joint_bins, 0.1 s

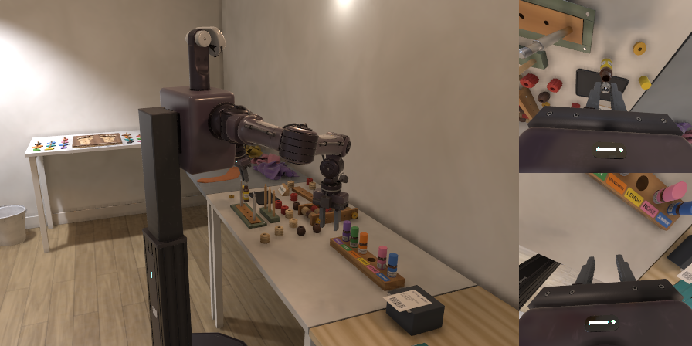R joints 90 91 -103 122 -79 -7 96, 334 -389 191, 0 0 -100, 41 -91 0, 40. L joints 78 76 -104 103 -52 -13 110, 459 386 119, 24 -1 -97, 4 100 -1, 17. Torso joints 835. Base. Camera -604 -1431 809, 51 81 -30, 85 -53 0

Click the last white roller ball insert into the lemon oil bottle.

127 128 127 127 129 127 128 92 130 126 120 127 134 126 128 0 130 128 128 128
